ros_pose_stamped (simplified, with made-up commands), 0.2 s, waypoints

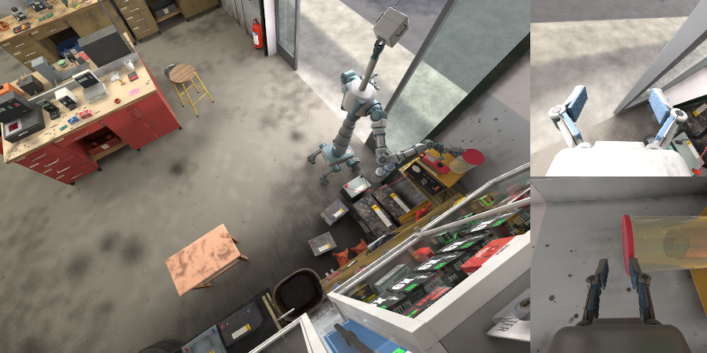R 368 -738 1266, 74 -67 0, 0 0 -100, 34. L 492 288 920, 80 -33 -50, -29 -94 17, 96. Base. Camera -1107 -1029 2791, 7 41 -91, 93 -37 -9
right_pose: {position: {x: 0.3681, y: -0.7378, z: 1.2665}, orientation: {x: -0.288, y: 0.644, z: -0.647, w: 0.288}}
right_gripper: {position: 0.0339}
left_pose: {position: {x: 0.4923, y: 0.2876, z: 0.9197}, orientation: {x: 0.861, y: -0.088, z: 0.479, w: 0.145}}
left_gripper: {position: 0.0960}
base: {forward: 0.0000, left: 0.0000, turn_left: 0.000}

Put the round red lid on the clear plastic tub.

right_pose: {position: {x: 0.3714, y: -0.7402, z: 1.2664}, orientation: {x: -0.288, y: 0.644, z: -0.647, w: 0.288}}
left_pose: {position: {x: 0.4923, y: 0.2877, z: 0.9197}, orientation: {x: 0.861, y: -0.088, z: 0.479, w: 0.145}}
base: {forward: 0.0000, left: 0.0001, turn_left: 0.000}
